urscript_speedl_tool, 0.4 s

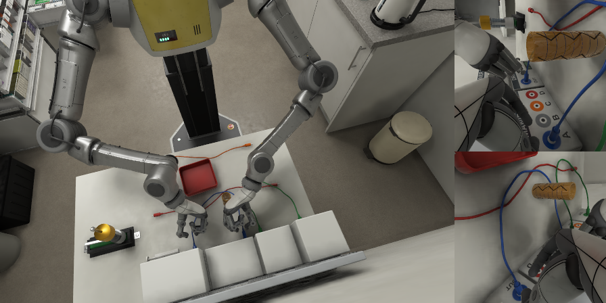R -159 848 112, -11 63 -77, 88 42 22, 9, tips 17 33 122, 18 69 123, 7 47 80, -11 44 71. L 8 847 129, 23 59 -78, 96 0 28, 8, tips 17 -33 122, 18 -68 124, 7 -47 80, -11 -43 71. Base. Camera 1811, -4 90 44, 100 5 0

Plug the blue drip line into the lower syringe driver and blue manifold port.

speedl(in_tool([0.000, 0.000, 0.000, 0.00, 0.00, 0.00]), a=5) # right
rq_move(234) # right
set_thumb([0.000, 0.000, 0.000]) # right
set_index([0.000, 0.000, 0.000]) # right
set_middle([0.000, 0.000, 0.000]) # right
set_ring([0.000, 0.000, 0.000]) # right
speedl(in_tool([0.017, 0.002, 0.022, -0.04, 0.01, 0.09]), a=5) # left
rq_move(235) # left
set_thumb([0.000, 0.000, 0.000]) # left
set_index([0.000, 0.000, 0.000]) # left
set_middle([0.000, 0.000, 0.000]) # left
set_ring([0.000, 0.000, 0.000]) # left
set_base([0.000, 0.000, 0.000])
